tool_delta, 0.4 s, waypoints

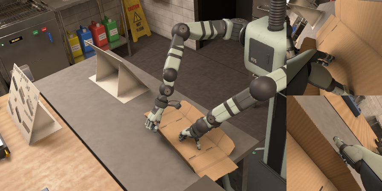R -72 1045 1194, 8 100 5, -85 10 -51, 0, tips 54 80 67, 18 58 83, 4 59 87, -11 56 84. L 77 1078 1099, 0 100 0, 61 0 -79, 81, tips 13 9 104, 18 -88 105, 5 -89 103, -11 -88 102. Base. Camera 1090, -8 58 81, 99 14 0

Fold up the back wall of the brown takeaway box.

R504449512477500500500t500500500i500497498m500500500r501497497 L502504510496501499500t500501500i500500500m498503503r500500500
